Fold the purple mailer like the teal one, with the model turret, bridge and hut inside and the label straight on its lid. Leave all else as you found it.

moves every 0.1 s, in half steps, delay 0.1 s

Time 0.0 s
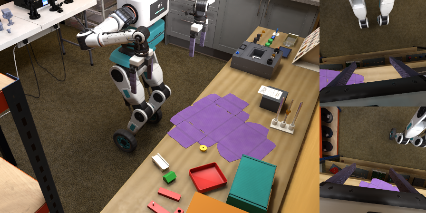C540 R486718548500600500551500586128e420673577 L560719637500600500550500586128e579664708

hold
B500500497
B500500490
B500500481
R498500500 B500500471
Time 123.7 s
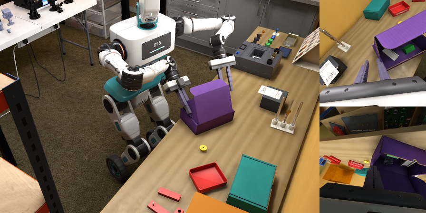C540 R546739524545561434579507561002e479678507 L595736562524578442403515480030e607691672

L492502497500500500500
hold
hold
L493502492496490504500
L487500485495480508500
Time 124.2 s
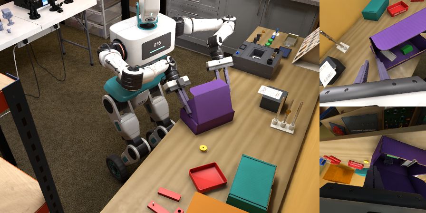C540 R546739524545561434579507561002e479678507 L594736562525578442403515480030e608691669

L492496477497482508500
L502494470496490506470
L505492467498496502500
L508490469500498500500
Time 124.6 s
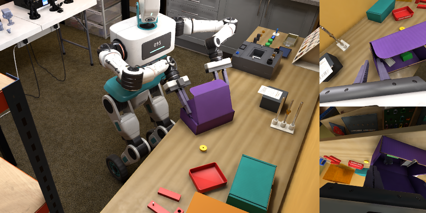C540 R546739524545561434579507561002e479678507 L592736557527577442406509468030e608692662

L507492481
hold
hold
hold
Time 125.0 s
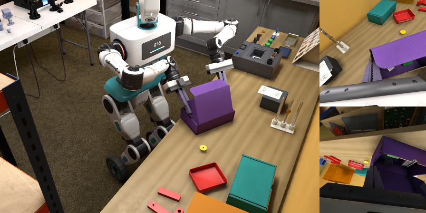C540 R546739524544561434579507560002e479678507 L593735553527577443406509467002e608691658

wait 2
R506502494502502498500 L504500500498492502500e500494498
R511502489502504496500 L504500500496482504500
R517502487502504494500 L504498500496478504500
R519502486504504494500 L504500500496476504500
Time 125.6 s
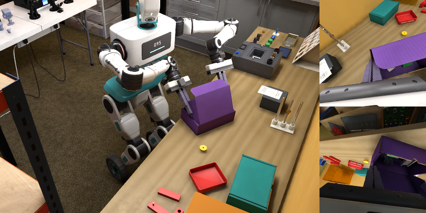C540 R547739524545561434580506560002e479679506 L593735552529577444408507461002e608691656

R521502486504504496500 L504500500496476506500
R523502486504502496500 L506500500496476506500
R523502486504502496500 L506498498496476504500
R521502486504504496500 L504498498496476504500
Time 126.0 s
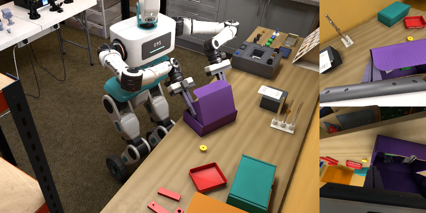C540 R552739521546560435581501559002e478680506 L594735552535577447416502446002e608691652

R519502488504504496500 L504500498494476504500
R517502491502504494500 L502502498494478502500
R508508495493502491500 L500506502488488495500
R498516500483500485500e523512512 L499514508483496485500
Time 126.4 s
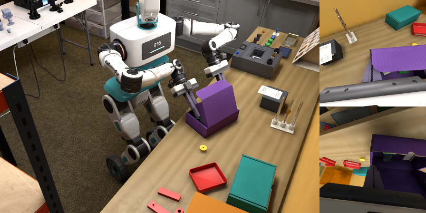C540 R557740519548559435582496558002e478682506 L594735551542576450426497432002e608693647

R494518502477498484500 L497520510478502480500
R494520500477498488500 L497520510482504479518
R496518500485498493500 L498512506489502487500
R496518500496500498500
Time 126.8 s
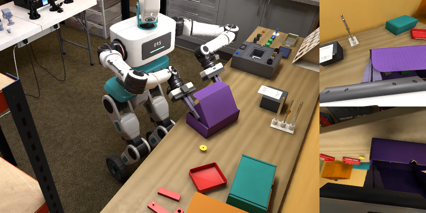C540 R556743519555543429580497560002e483685508 L593738553550563440425497434002e608697651

R498516498
L500502502502500502500
L502502502e503492508
L502500506e503488510
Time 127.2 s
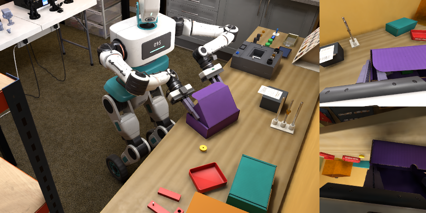C540 R556743519557540428579498561002e484686508 L594739554551561439425497434020e608698652

L488494523
L473488542
L488484557505502508500
L515480563509502515500
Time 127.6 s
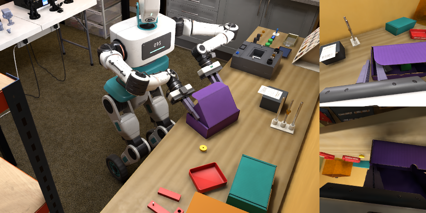C540 R556743519557540428579498561002e484686508 L591737559551561439424497435020e608697655

L526470548514502523500
L535456533518498527477
L530444522518496529500
L525436516516494529500
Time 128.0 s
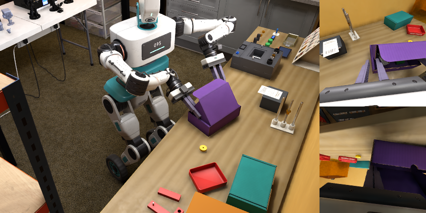C540 R557743520557540428579496561002e484686508 L594730568535576445423490437020e607689670

L496442496514504531500
L485448487514506531500e501466468
L464462473514506527500
L440478457512508523500
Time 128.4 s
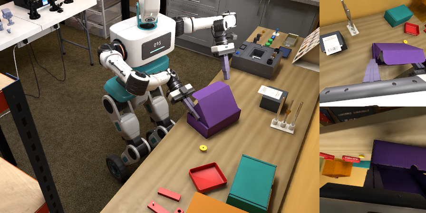C540 R556743519557540428579497561002e484686508 L593719568517586452425480437000e607684667

L428494448510506521500
L425502446508504519500
L432504449507504515500
L442504456505506512500
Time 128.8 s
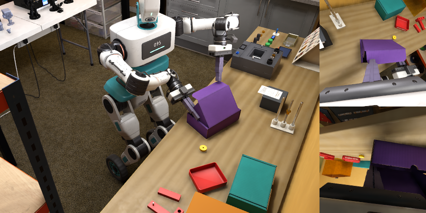C540 R556743519557540428579497561002e484686508 L578716558500591459426473439000e607680650

L457510467503504510500
L474514478502502506500
L489510489
L498504494
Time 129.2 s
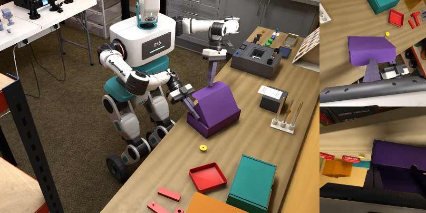C540 R556743519557540428579497561002e484686508 L568718551493593463426470440000e606680640

hold
hold
L502502498500500502500
hold
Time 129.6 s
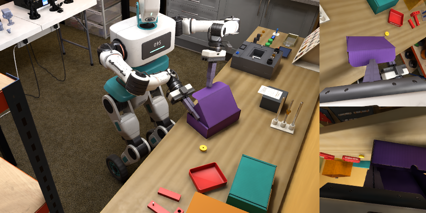C540 R556743519557540428579497561002e484686508 L568719551492592463426469440000e606681639

R496516498504500504513 L508502495500502500500
L515504489500506500500
L517506487500506500500
L509510491
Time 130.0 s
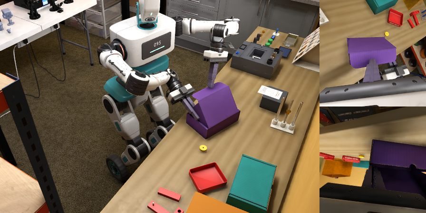C540 R556743519557540428579497561015e484686508 L570719549491592463425469442000e606681639

L502512498
L498514502
L496514504
L496514504
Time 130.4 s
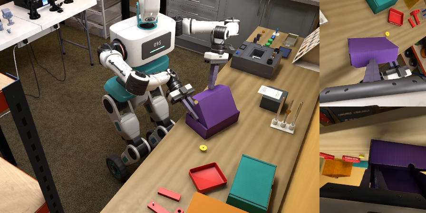C540 R556743519557540428579497561015e484686508 L570721549491592463424469443000e606682639

R498510498502502504514 L496514504
R498500498500500502500 L496514504
R496494496500500500500 L498510504
R494494494500502502500
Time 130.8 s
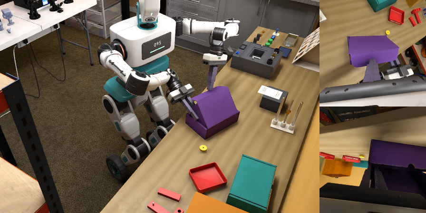C540 R556743519557539428579498561016e484686508 L569724550491592463424469443000e606684640

R491498493498502502500
R491500493498500502500
R494500494498500502500
hold
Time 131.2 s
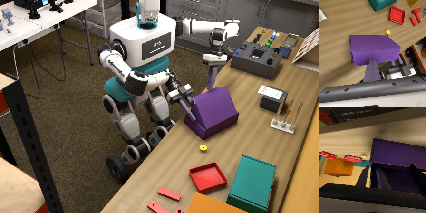C540 R554743517555539427580499560029e482685508 L569724551491592463424469442000e606684641

hold
R500500500
hold
R492498507
R479494516502500502500e502494504
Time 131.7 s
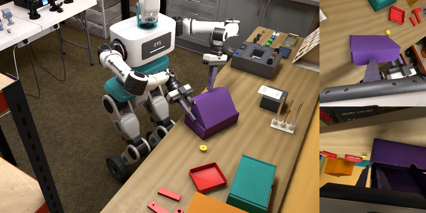C540 R554742518555539427580500560029e482685508 L569724551491592463424469442000e606684641

R464492533506500504500e502490502
R456490550511500507500e506490504
R451492536515498511500e488468497
R450494496519496511500e440456475 Le498492502
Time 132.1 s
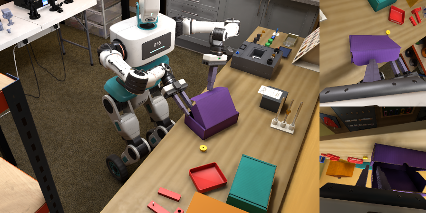C540 R546740526554546430579500561029e483684508 L570724551491592463424469443000e606684641

R453496464523492510500e384464455
R464498449529490510500e343484448
R484496447533486511500e339494465
R506494449533484511500
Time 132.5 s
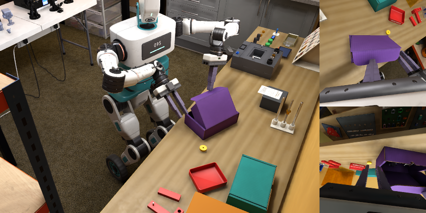C540 R537739516554565446575492566029e452676499 L570724551491592463424469442000e606683641

R522492450533482509500
R528494452533480507500
R530492451531480506500
R530494451529478506500
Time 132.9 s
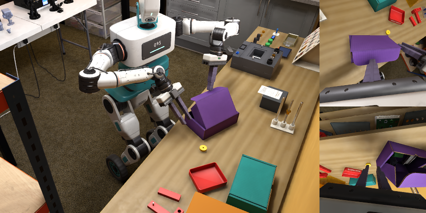C540 R542738506555578472566480572029e435677499 L569724551491592463424469442000e606683641

R528494452528476504500
R528496454528476502500
R533494463528474502540
R538496477528472502540
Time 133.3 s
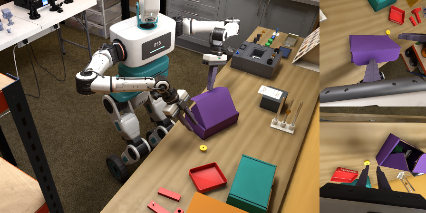C540 R548737496556583496555467577029e434679498 L569724551491592463424469442000e606683641

R552496502526472500540
R569498535524472498540e578514500
R581498558524472496540
R585498565524472496540
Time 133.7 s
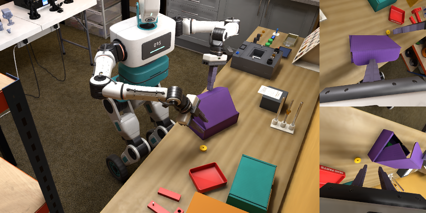C540 R561736499554580524538451578054e448683497 L569724551491592463424469442000e606683641

R583500566522476496540
R581502566516482495540
R573502560508490495532e578506526
R564504553
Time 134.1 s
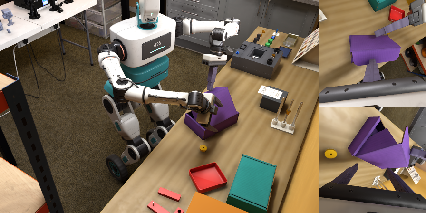C540 R580736516550574545522438575124e473689503 L569724551491592463424469442000e606683641

R550506544
R531510536500502500500
R516508523
R505506512
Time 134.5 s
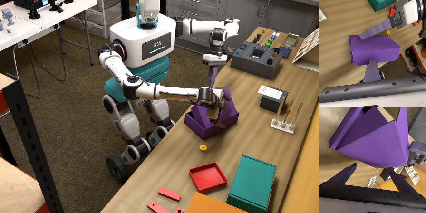C540 R588737523551574545523438575124e479689506 L569724551491592463424469443000e606683641

hold
hold
hold
R496506504498498498500 L496504494489500491500
R493510511494496498500 L489510493477498484500
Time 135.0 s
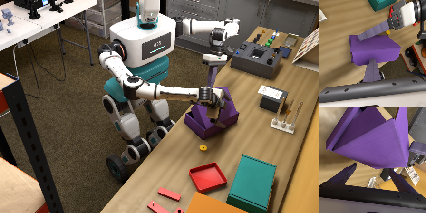C540 R588738524551573545523438575124e479689506 L570724550492592462424469443000e606683642

R491510511488496497500 L484522503477496484500
R495508508483496493500 L487532513483494487500
R497510508481496493500 L491532513485494489500
R496508506482496495500 L495528508485494489500
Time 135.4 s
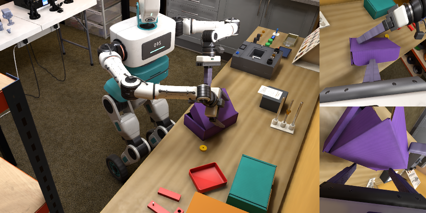C540 R587739526552575540519444581124e477689504 L567728551502586449422469445000e607685646

R496506506488498499500 L496524506483494487500
R498506502494500500500 L496526504483494487500
R500506502494498498500 L498532500
R500502502490498497500 L502536496
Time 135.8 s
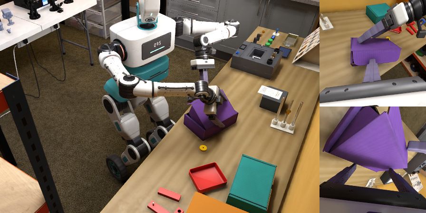C540 R586741527553578534517451586124e475686504 L566734553513578438422470445000e608690649

R500500500492498499500 L505532492500500500500
R500500500496500500500 L509524489
R500502502498500500500 L511514485
L513510483
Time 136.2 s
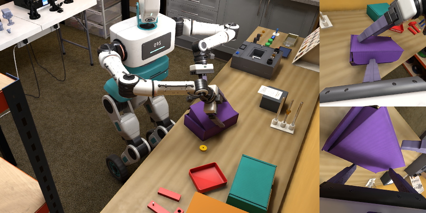C540 R586741527554579530515456588124e475685504 L566740551514577438422469445000e608694649

L515506481
L513504483
R498506504494498500500e502488502 L507504489
R496508506488498501500 L502508498
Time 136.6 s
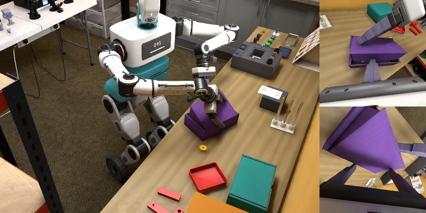C540 R587741527554579530515456589124e475685504 L569742548513577438422470445000e608695648

R496510506486498501500 L498508502
R496510506486498501500 L498506504
R498512506486498501500 L496504504
R498512506486498501500 L496502504
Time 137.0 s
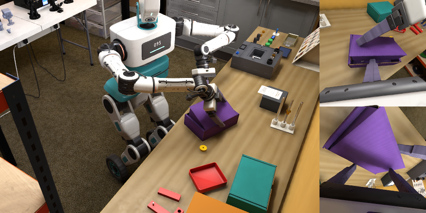C540 R586742528554581523514464592124e475682504 L569744549513577438422470445000e608696648

hold
hold
hold
R498508498494500502500 L501488510
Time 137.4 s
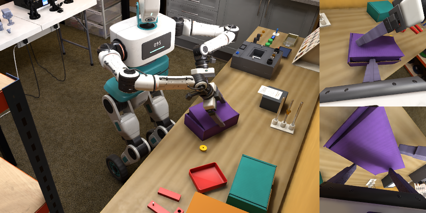C540 R586743528554582518514470594124e476680505 L568744549513577438422470445000e608696648

R496512494488502503500 L500476522e504482522
R496512496484502503500 L499466534500502500500e505474534
R498514498480502506500 L501464544502504502500
R500514500482500505500 L518468549506504502500
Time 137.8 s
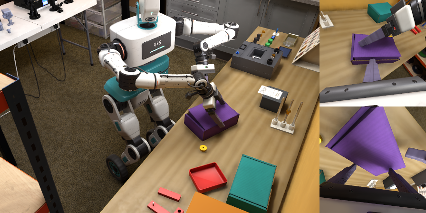C540 R586744527553584511515478596124e477676506 L568739555513577438421470446000e608692655

R500514502484500505500 L536472549508504501500
R500514502490500503500 L548480544510504503500
R500514502494500502500 L555486542512504503500
R500516500e506498504 L557488540514504503500
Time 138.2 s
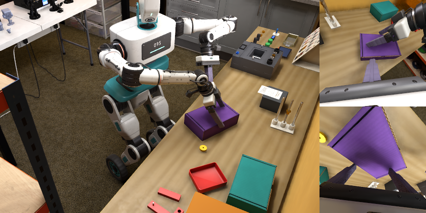C540 R586746528551586502515488598124e480674508 L576733565510581442420471447000e607689670

R500518500e506498504 L555490536512502503500
L534494521508502501500
L513498507
hold
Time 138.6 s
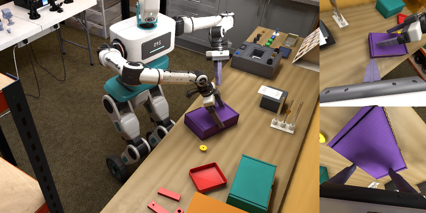C540 R586747528552586503515488598124e480674508 L585731572507585448420474446000e606688675

L502502500500498500500
L502502500
hold
hold
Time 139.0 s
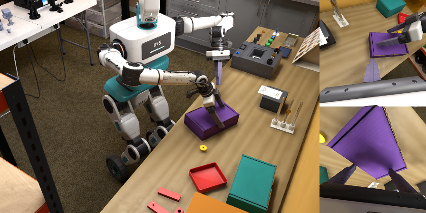C540 R586747528552586503515487598124e479674508 L585731572508585448420474446000e606688675

hold
hold
L502502498
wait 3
R500492498 L520502504505508490500
R498470496498504504500 L539506511510516477500
R483452491502512504500 L543506513512518473500
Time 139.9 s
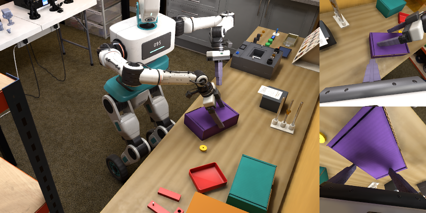C540 R585747528551586503515488598124e480674508 L587732572509586450418478447000e606688675

R461456485508520505460 L541504513512518473500
R448472482513526509460 L543504513512518473500
R444486482515528511460e463478491 L543506511512518473500
R443492484515530509500 L543506513512516473500
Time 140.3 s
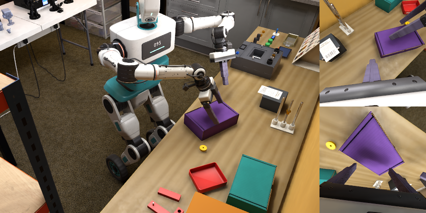C540 R578738525547588501529483594124e474669507 L596733575520587455409500459000e606688675

R440494483513530509500 L543504513512516471534e498490502
R440494483513530511460 L543504513514518471500e498490502
R442494482513530511460 L543504511512518473500
R443494484513530509460e461484493 L543504511512518473500
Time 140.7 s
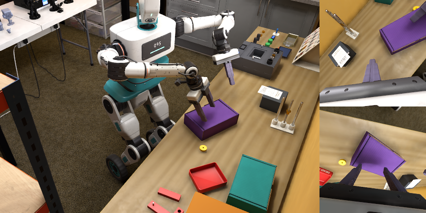C540 R565737521541591500551477583084e465666505 L606734577533585460407523472000e606686675

R443494484513530509460 L543504513512516473500
R442494482511530509460 L543502511512516473500
R445496484511530511469 L543504511512518473500
R451494486509528509500 L543504511512518473500
